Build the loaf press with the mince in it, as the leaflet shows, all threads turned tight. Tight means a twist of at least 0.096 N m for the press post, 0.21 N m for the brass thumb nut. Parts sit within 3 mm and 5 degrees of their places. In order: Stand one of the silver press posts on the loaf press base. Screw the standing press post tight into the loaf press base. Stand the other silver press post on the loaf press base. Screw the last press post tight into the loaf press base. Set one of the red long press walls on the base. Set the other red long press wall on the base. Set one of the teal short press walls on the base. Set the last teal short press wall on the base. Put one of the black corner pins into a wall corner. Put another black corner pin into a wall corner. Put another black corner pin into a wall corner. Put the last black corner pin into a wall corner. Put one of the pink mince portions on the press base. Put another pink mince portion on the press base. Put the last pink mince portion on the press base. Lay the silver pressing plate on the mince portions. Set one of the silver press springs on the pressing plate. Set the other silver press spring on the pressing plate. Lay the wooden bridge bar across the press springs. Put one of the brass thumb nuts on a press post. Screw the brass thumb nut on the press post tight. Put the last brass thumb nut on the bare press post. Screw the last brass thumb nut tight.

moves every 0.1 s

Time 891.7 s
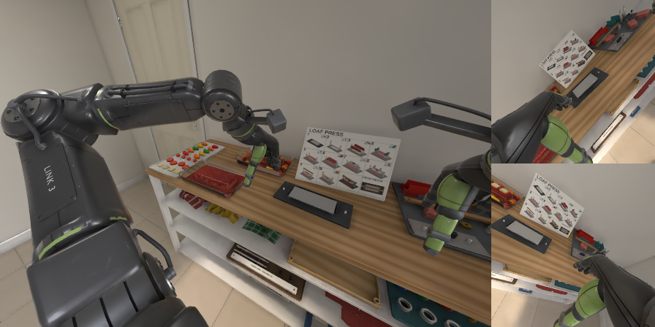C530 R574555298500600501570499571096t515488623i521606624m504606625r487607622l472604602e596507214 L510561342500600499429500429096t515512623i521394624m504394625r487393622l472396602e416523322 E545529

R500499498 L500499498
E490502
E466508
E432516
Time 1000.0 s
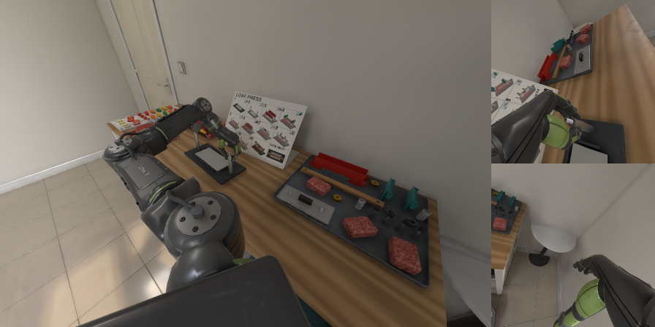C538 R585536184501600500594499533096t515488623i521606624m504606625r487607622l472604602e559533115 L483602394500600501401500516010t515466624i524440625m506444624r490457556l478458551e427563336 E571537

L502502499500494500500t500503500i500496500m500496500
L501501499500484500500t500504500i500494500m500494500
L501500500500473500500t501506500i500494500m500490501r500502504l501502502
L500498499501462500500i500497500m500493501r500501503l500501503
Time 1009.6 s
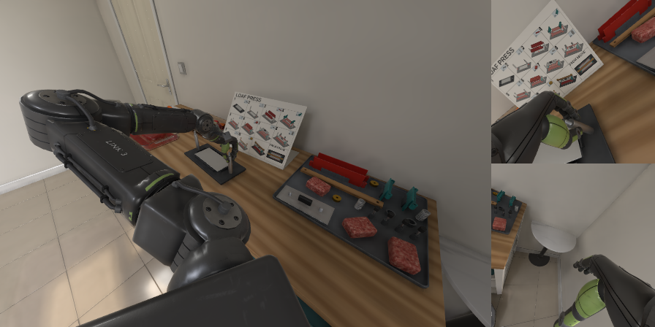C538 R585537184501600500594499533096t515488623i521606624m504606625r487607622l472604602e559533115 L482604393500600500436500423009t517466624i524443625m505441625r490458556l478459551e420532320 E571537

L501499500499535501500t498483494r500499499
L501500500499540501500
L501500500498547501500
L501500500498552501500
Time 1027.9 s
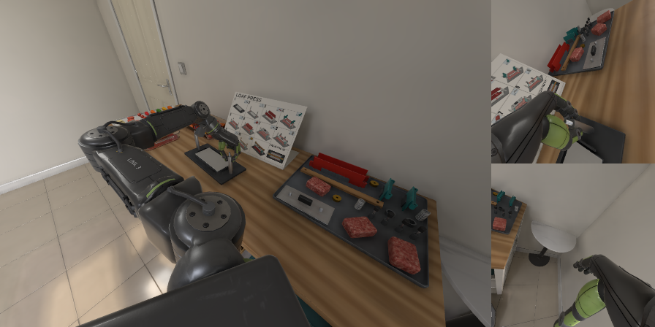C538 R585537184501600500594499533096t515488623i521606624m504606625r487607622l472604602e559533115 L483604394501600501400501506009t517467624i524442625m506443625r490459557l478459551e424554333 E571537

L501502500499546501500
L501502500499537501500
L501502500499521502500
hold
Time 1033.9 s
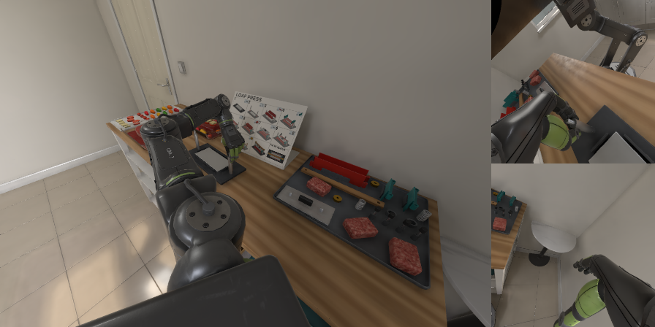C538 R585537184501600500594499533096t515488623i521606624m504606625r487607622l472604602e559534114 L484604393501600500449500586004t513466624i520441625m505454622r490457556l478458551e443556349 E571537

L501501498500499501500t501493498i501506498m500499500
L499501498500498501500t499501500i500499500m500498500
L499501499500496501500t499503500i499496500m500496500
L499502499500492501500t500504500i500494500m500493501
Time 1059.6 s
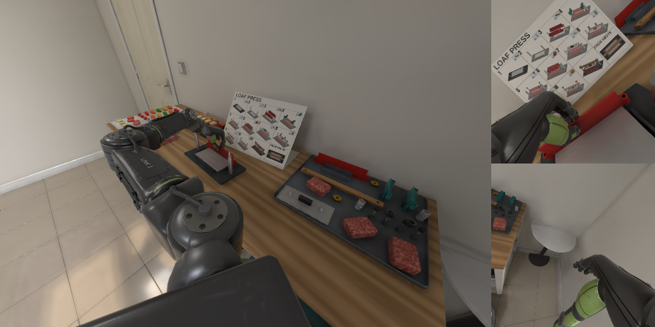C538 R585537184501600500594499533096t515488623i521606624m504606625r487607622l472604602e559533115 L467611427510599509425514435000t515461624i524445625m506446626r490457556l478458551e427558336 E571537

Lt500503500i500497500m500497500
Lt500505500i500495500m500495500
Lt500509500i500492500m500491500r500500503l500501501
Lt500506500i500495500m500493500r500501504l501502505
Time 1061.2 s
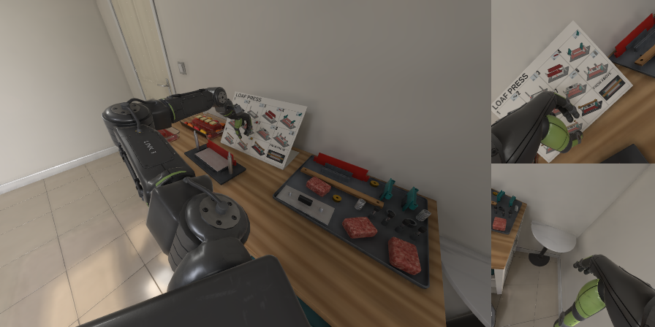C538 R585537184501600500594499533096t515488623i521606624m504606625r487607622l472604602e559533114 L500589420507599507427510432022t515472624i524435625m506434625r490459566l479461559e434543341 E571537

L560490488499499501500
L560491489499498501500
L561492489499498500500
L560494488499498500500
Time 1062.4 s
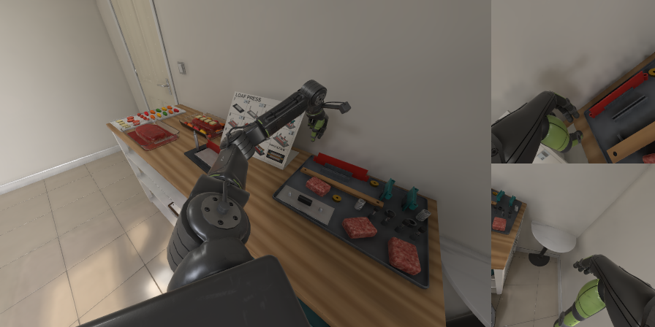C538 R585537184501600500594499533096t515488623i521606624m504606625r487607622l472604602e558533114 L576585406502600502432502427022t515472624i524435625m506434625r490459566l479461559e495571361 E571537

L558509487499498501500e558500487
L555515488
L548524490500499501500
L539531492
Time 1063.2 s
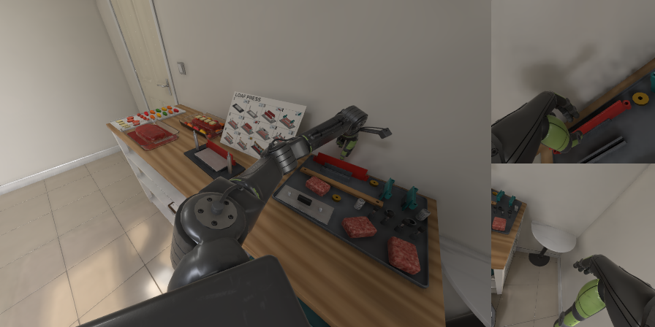C538 R585537184500600500594499533096t515488623i521606624m504606625r487607622l472604602e558533114 L606604400499600500434500425022t515472624i524435625m506434625r490459566l479461559e522575352 E571537

hold
hold
hold
hold
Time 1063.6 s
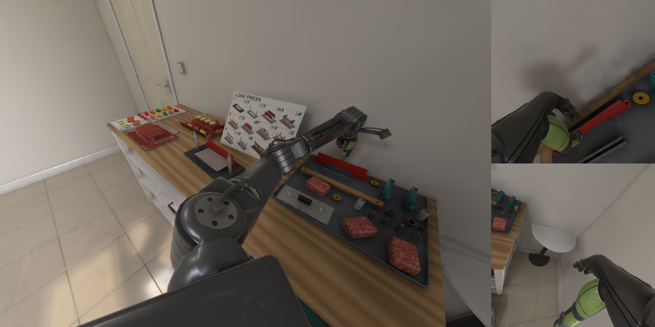C538 R585537184500600500594499533096t515488623i521606624m504606625r487607622l472604602e558533114 L606604400500600500434500425022t515472624i524435625m506434625r490459566l479461559e522575352 E571537

L498499500
L497499500
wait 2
L499499499
hold
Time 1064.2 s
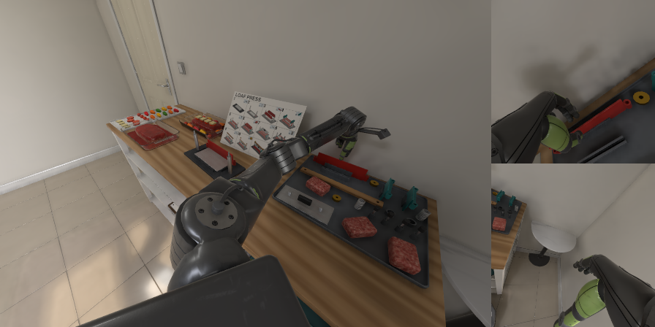C538 R585537184500600500594499533096t515488623i521606624m504606625r487607622l472604602e558533114 L606604400500600500434500425022t515472624i524435625m506434625r490459566l479461559e522575352 E571537

L499503499
L499511499500499500500
L500516500t500496500i500505500m500504500
L500517500
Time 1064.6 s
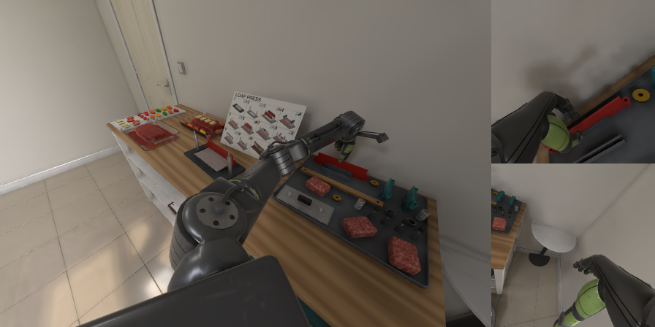C538 R585537184500600500594499533096t515488623i521606624m504606625r487607622l472604602e558533114 L606608400500600500434500425021t515471624i524436625m506435625r490459566l479461559e522577352 E571537

L499513499t500496500i500505500m500504500
L499506499t500496500i500505500m500504500
Lt500496500i500505500m500504500
Lt500496500i500505500m500504500
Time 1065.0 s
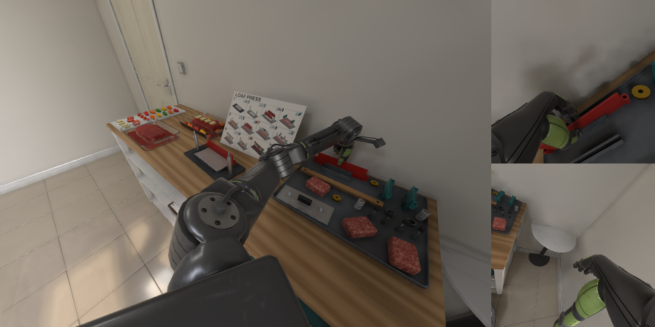C538 R585537184500600500594499533096t515488623i521606624m504606625r487607622l472604602e558533114 L606612400500600500434500424009t515466624i524442626m506441625r490459566l479461559e521579351 E571537

Lt500496500i500505500m500504500
Lt500496500i500506500m500504500
Lt500496500i500501499m500504500
Lt500501500i499500499m500504500
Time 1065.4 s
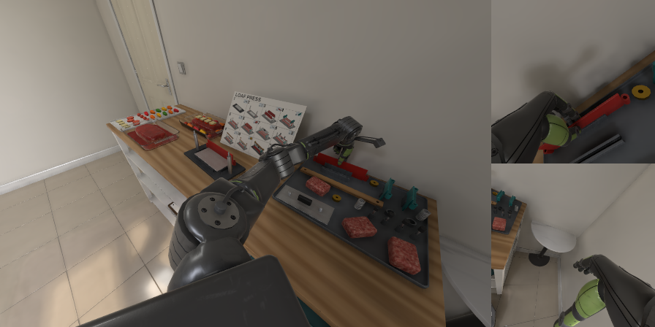C538 R585537184500600500594499533096t515488623i521606624m504606625r487607622l472604602e558533114 L606612400500600500434500424002t515462625i525446626m506445625r490459566l479461559e521579351 E571537

Lt500498500i499504499m501500500
Lt501494498i499507499m500501499r500500499
Lt501489497i499508498m500503498r500500497l501500497
L499499499500501500500t501488496i498508497m499505497
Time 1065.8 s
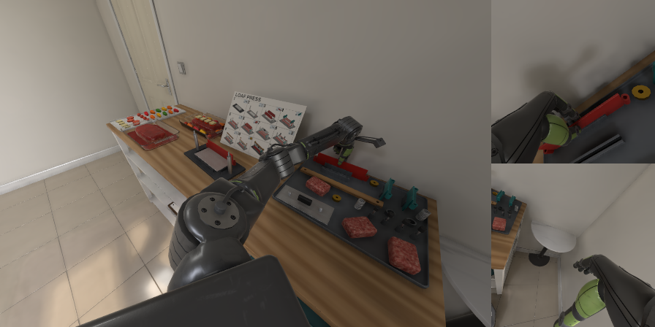C538 R585537184500600500594499533096t515488623i521606624m504606625r487607622l472604602e558533114 L606612400500600500434500424000t515462624i525447626m507446625r490459565l479461559e521579351 E571537

Lr500500497
Lr500500497l501500498
Ll500500498
Lr500500497l500500498
L499494499r500500497l500500498
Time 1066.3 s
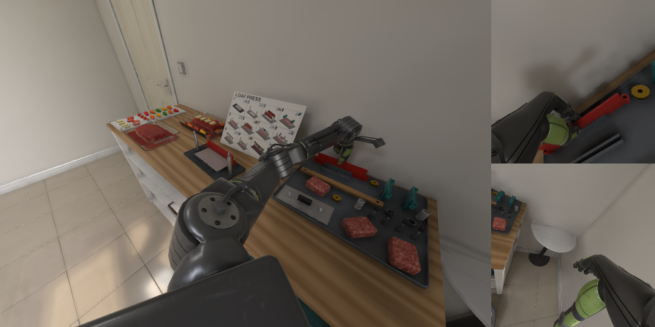C538 R585537184500600500594499533096t515488623i521606624m504606625r487607622l472604602e558533114 L606612400500600500434500425000t515461624i525447626m506446625r490459561l479461555e521579351 E571537

L499485499
L499471499r500499497l500499498
L499455499
L497444499
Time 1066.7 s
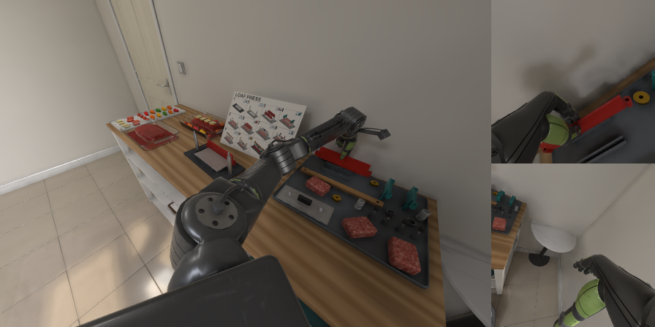C538 R585537184500600500594500533096t515488623i521606624m504606625r487607622l472604602e558533114 L606604400500600500434500425000t515461624i524447626m506446624r491459558l479460553e522574352 E571537

L495438499r499499498l500499499
L490437500e504467501
L483438501499500500500e499466503
L473442502
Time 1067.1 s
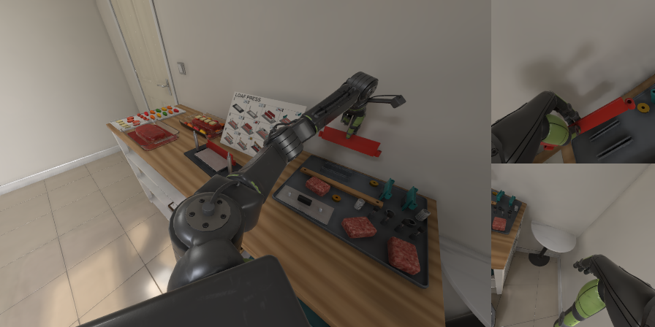C538 R585537184500600500594499533096t515488623i521606624m504606625r487607622l472604602e558533114 L602575400500600500434500425000t514461624i524448626m506446625r490458556l478459551e524561353 E571537

L464448502
L456454503
L449462503500501500500
L444470504
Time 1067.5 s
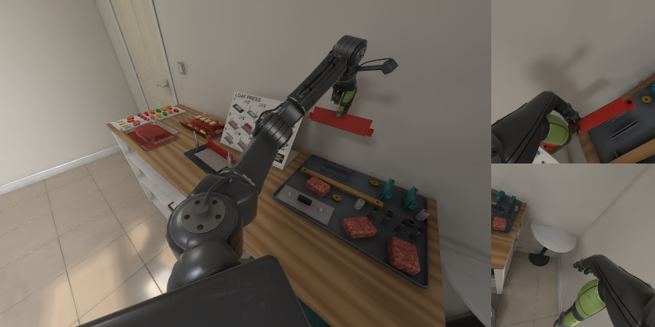C538 R585537184500600500594499533096t515488623i521606624m504606625r487607622l472604602e558533114 L584556401500600500433500426000t514461624i524448626m506446625r490458556l478459551e514555357 E571537

L441477504499501500500
L439482504499501500500
L439488503
L438492503500501500500
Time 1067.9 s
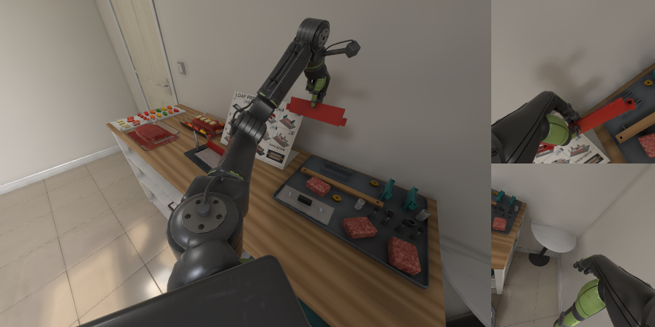C538 R585537184500600500594499533096t515488623i521606624m504606625r487607622l472604602e558533114 L558549403500600500432500427000t514461624i524448626m506446625r490458556l478459551e497556362 E571537

L436495503e447503504
L436498504499501501500e444500500
L436501504499501501500e441499495
L438503503500502500500
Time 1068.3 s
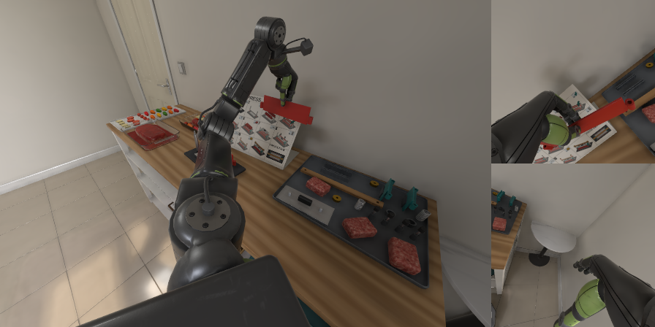C538 R585537184501600500594499533096t515488623i521606624m504606625r487607622l472604602e559533114 L531549405500600500431500428000t514461624i524448626m506446625r490458556l478459551e473557362 E571537

L438506503
L438508503500501500500
L438511503
L439514503499501500500
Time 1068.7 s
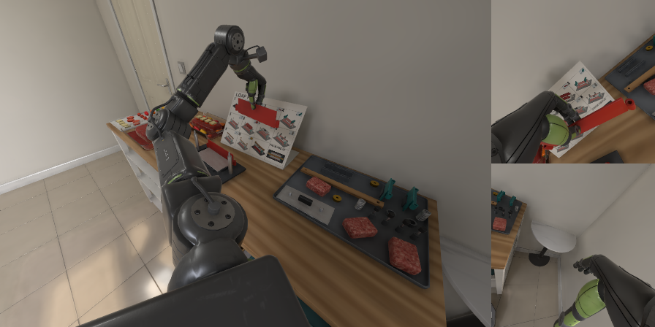C538 R585537184501600500594499533096t515488623i521606624m504606625r487607622l472604602e559533114 L504553407500600500430500429000t514461624i524448626m506446625r490458556l478459551e444551351 E571537

L440517504
L442520504500501500500
L443523503
L445526503500501501500
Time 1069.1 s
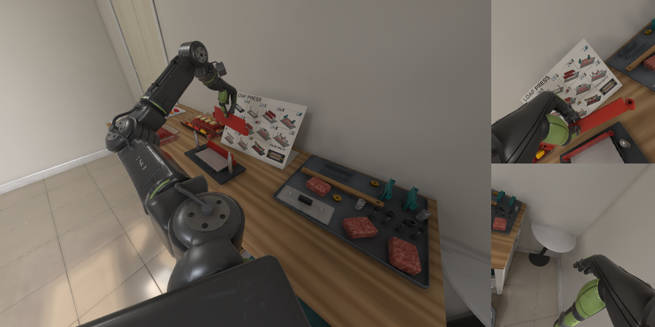C538 R585537184501600500594499533096t515488623i521606624m504606625r487607622l472604602e559533114 L479562409500600500429500430000t514461624i524448626m506446625r490458556l478459551e429553338 E571537

L448530502e481518480
L452536502
L457542502500501500500
L465547501
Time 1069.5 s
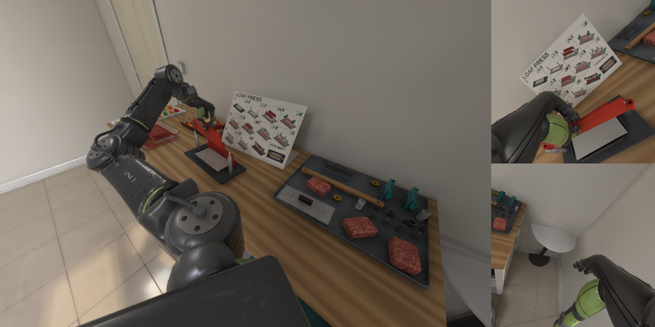C538 R585537184501600500594499533096t515488623i521606624m504606625r487607622l472604602e559533115 L458578410500600500428500431000t514461624i524448626m506446625r490458556l478459551e422561330 E571537

L475552500500501501500t502488496r500499500l500499500
L486550500
L495541500
L500527499
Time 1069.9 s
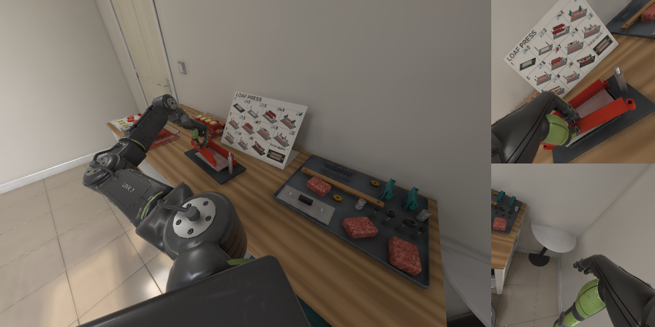C538 R585537184501600500594499533096t515488623i521606624m504606625r487607622l472604602e559533114 L450600411500600500427500431000t514461624i524448626m506446625r490457556l478458551e420570325 E571537

L501511499
L501501499
hold
hold
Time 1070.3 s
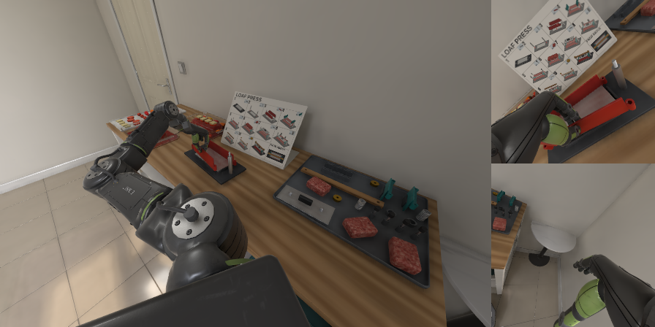C538 R585537184501600500594499533096t515488623i521606624m504606625r487607622l472604602e559533115 L450603411500600500427500431000t514461624i524448626m506446625r490457556l478458551e419572324 E571537

hold
hold
L503497499
L504497499
hold
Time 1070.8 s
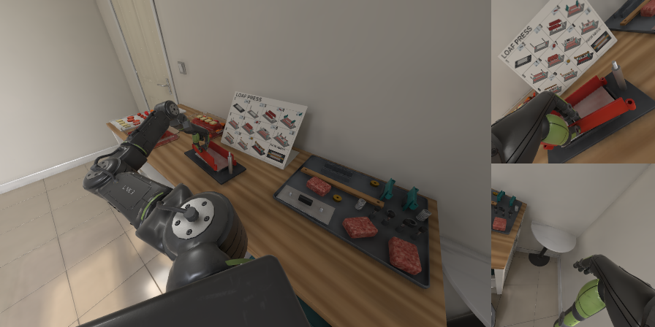C538 R585537184501600500594499533096t515488623i521606624m504606625r487607622l472604602e559533115 L450603410500600500427500431000t514461624i524448626m506446625r490457556l478458551e419572324 E571537

hold
hold
L501500501500497499500
L502500501501494499500
L502500501502493499500
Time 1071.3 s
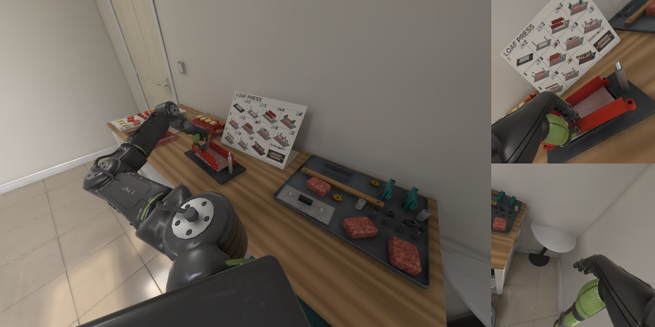C538 R585537184501600500594499533096t515488623i521606624m504606625r487607622l472604602e559533114 L451603411501600500430501428000t514461624i524448626m506446625r490457556l478458551e419572324 E571537

L502501501503494499500
L502503501
L501504500
L501506499500500500500
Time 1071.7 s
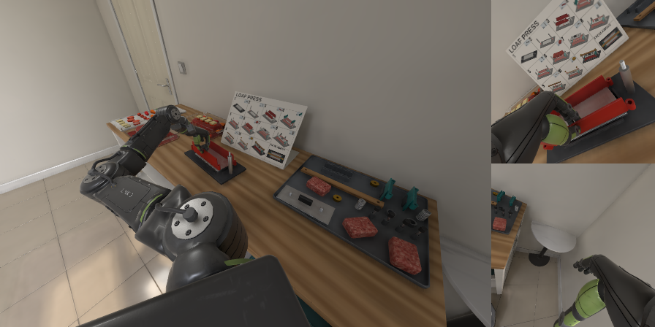C538 R585537184501600500594499533096t515488623i521606624m504606625r487607622l472604602e559533115 L451605412502600503434503425000t514461624i524448626m506446625r490457556l478458551e418573322 E571537

L501507499
L500503498
L499500497
L499501497
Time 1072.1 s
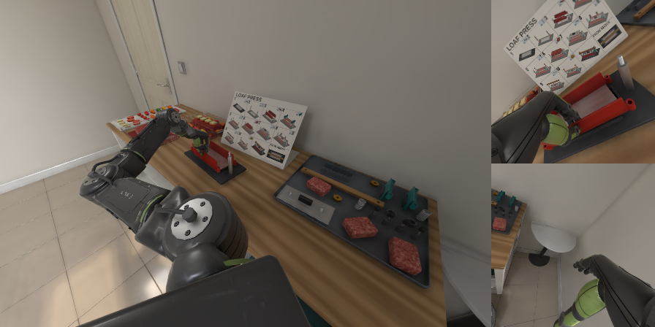C538 R585537184501600500594499533096t515488623i521606624m504606625r487607622l472604602e559533114 L450607411502600503434504425000t514461624i524448626m506446625r490457556l478458551e418575321 E571537

L501504499
L502506500
L502505500
hold
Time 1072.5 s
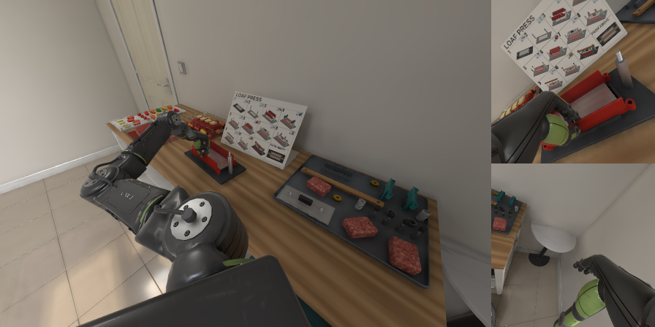C538 R585537184501600500594499533096t515488623i521606624m504606625r487607622l472604602e559533115 L450610411502600503434503425000t514461624i524448626m506446625r490457556l478458551e418576321 E571537

Lt503488495i498506498
hold
hold
hold
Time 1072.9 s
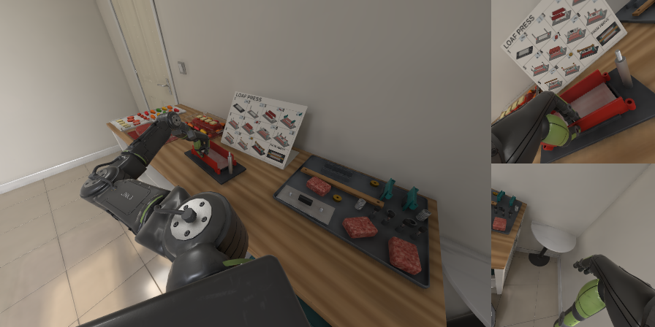C538 R585537184501600500594499533096t515488623i521606624m504606625r487607622l472604602e559533115 L450610411502600503435504425000t515461624i524447626m506445625r490457556l478458551e418576321 E571537

hold
L501500499
hold
hold
L501500500
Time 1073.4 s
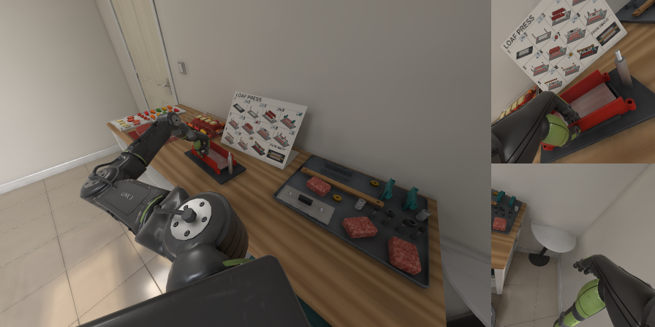C538 R585537184501600500594499533096t515488623i521606624m504606625r487607622l472604602e559533115 L450610411502600503434504425000t515461624i524448626m506446625r490457556l478458551e418576321 E571537

hold
hold
Le504511501
Le507518503
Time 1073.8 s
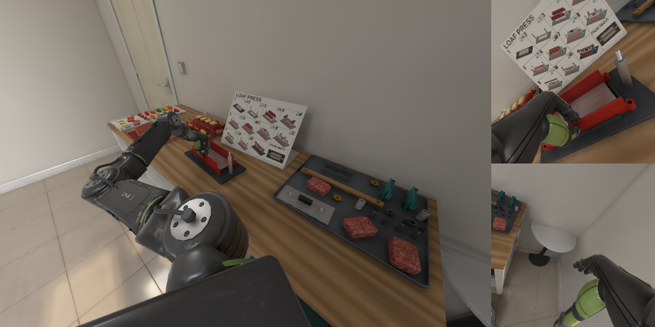C538 R585537184501600500594499533096t515488623i521606624m504606625r487607622l472604602e559533115 L450610411502600503434504425000t515461624i524448626m506446625r490457556l478458551e419578321 E571537

Le509521504
L502500500e510521505
Le510519505
hold
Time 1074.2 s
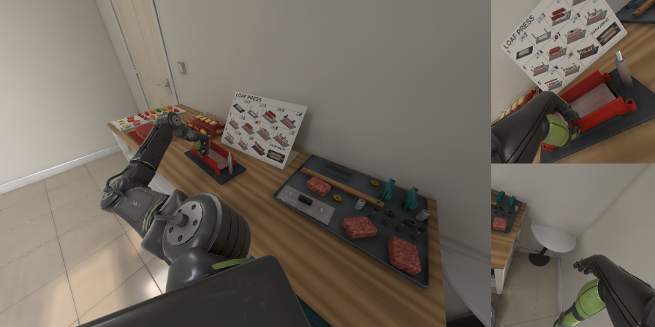C538 R585537184501600500594499533096t515488623i521606624m504606625r487607622l472604602e559533115 L450610411502600503435504425000t515461624i524448626m506446625r490457556l478458551e423586323 E571537

hold
hold
L500500499499500500500
L500501499t502492498i499505499m500504499
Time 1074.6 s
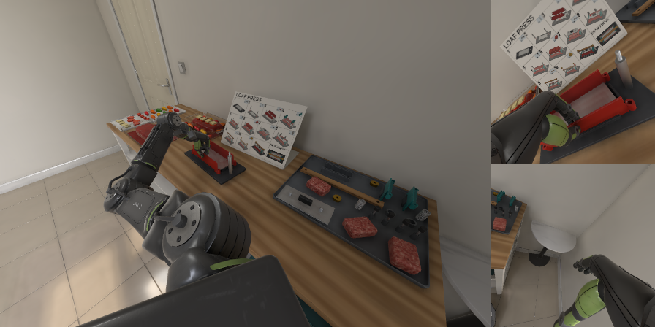C538 R585537184501600500594499533096t515488623i521606624m504606625r487607622l472604602e559533115 L450610411502600503434504425000t515461624i524448626m506446625r490457556l478458551e423587324 E571537

L500501499t501497499i500502499m500501499
Lt500501500i500499500m500499500
Lt500503500i500494501m500497500
Lt500504499i500495500m500494500
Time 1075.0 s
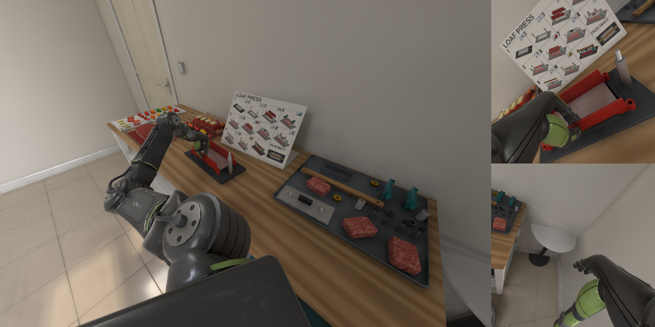C538 R585537184501600500594499533096t515488623i521606624m504606625r487607622l472604602e559533115 L450611411502600502434503425003t514464624i524448626m506444625r490457556l478458551e423587324 E571537

Lt501508500i501486500m500493501r500501502l501502502
Li500487499r500502506l500501503
Lt501503501i500494498r500501504l501502505
Li500498499m500498500l500501503
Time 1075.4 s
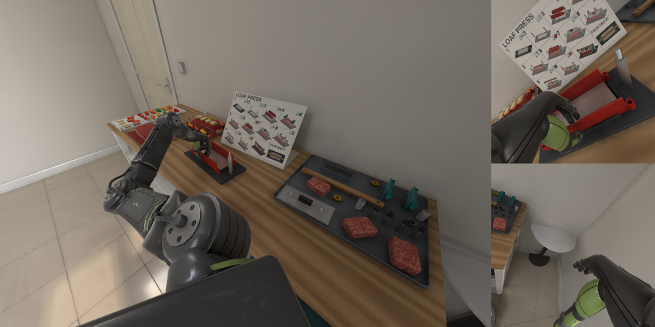C538 R585537184501600500594499533096t515488623i521606624m504606625r487607622l472604602e559533115 L450611411502600502434503425018t515471624i524437626m506438625r490459560l478459553e423587323 E571537

Lt500499500m500499500r500500502l501502503
L501496499t500501500i500498500m500497500l501501503
L501486499r500500502
L503475500500499500500r500500502
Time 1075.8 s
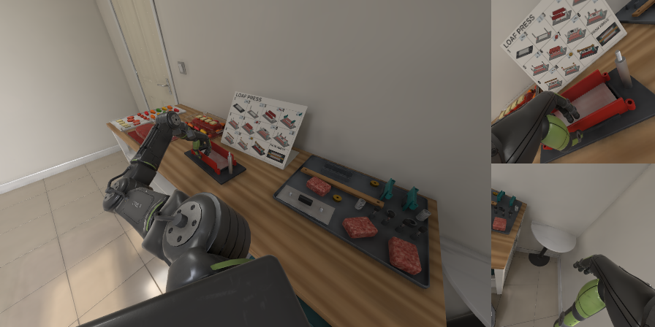C538 R585537184501600500594499533096t515488623i521606624m504606625r487607622l472604602e559533115 L450609411502600502435503424020t515471624i524436625m506435625r490459563l479461558e423586324 E571537

L512473499500496500500t500501500i500499500r500500502l500500501
L523476497500491500500r500500502l500500501e501495504
L539482496499485499500e503499504
L552487495499480498500r500501501e504498507
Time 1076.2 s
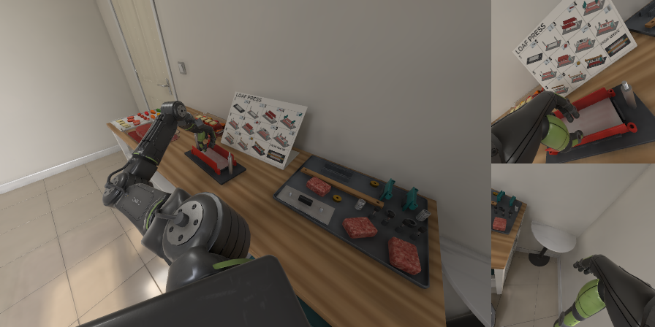C538 R585537184501600500594499533096t515488623i521606624m504606625r487607622l472604602e559533115 L456600410502600502442503418022t515471624i524435625m506434625r490459565l479461559e423583326 E571537

L559491493499477498500r500501501e506496511
L561493493499475497500e510493517
L562495493499475496500e516489524
L561496493499475497500e520485529
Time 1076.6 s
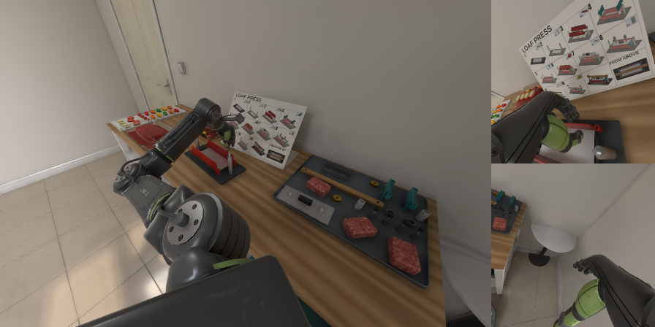C538 R585537184501600500594499533096t515488623i521606624m504606625r487607622l472604602e559533115 L484597407506600501478502403022t515472624i524435625m506434625r490460566l479461559e427580333 E571537

L561497492500475497500e528482534
L561498492500475496500e534480536
L562497493500475496500e543476538
L561498492500475497500
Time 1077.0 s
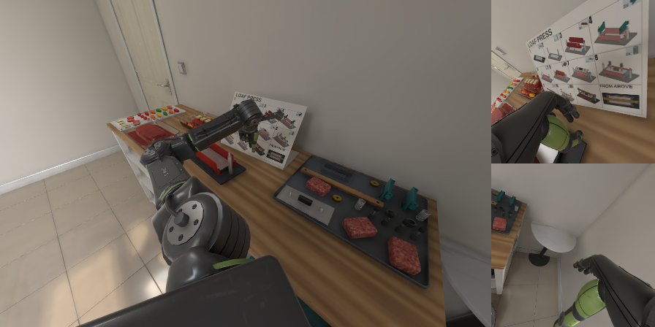C538 R585537184501600500594499533096t515488623i521606624m504606625r487607622l472604602e559533114 L510596404509600503514501401022t515472624i524435625m506434625r490460566l479461559e442571348 E571537

L562498492501474497500
L560500492501474496500
L560499492501475496500
L561499492501476497500
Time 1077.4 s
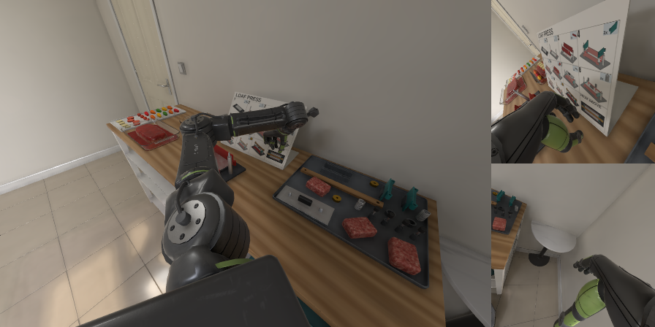C538 R585537184501600500594499533096t515488623i521606624m504606625r487607622l472604602e559533114 L536596401511599508551501414022t515472624i524435625m506434625r490460566l479461559e468557361 E571537

L561499492502476497500
L561499492502475497500
L559499492502476497500e578486488
L556499492502477497500
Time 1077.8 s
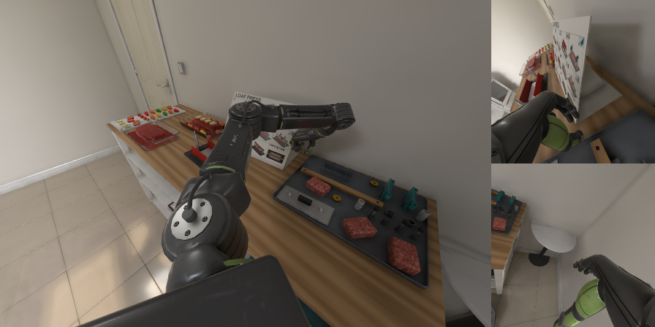C538 R585537184501600500594499533096t515488623i521606624m504606625r487607622l472604602e558534114 L558596399511599513575500434022t515472624i524435625m506434625r490460566l479461559e502549360 E571537

L546498493503481497500
L533499494502486498500
L516499497501493499500
hold
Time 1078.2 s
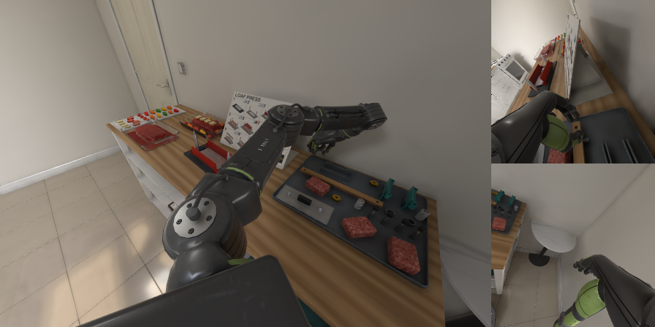C538 R585537184500600500594500533096t515488623i521606624m504606625r487607622l472604602e558533115 L576596396509598518590500456022t515472624i524435625m506434625r490460566l479461559e523549353 E571537

hold
hold
hold
hold
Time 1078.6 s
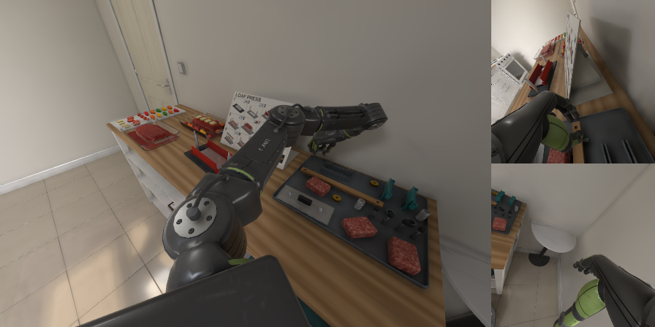C538 R585537184501600500594499533096t515488623i521606624m504606625r487607622l472604602e558533114 L577596397509598518590499456022t515472624i524435625m506434625r490460566l479461559e523549352 E571537

L499498500
L498498500
hold
hold
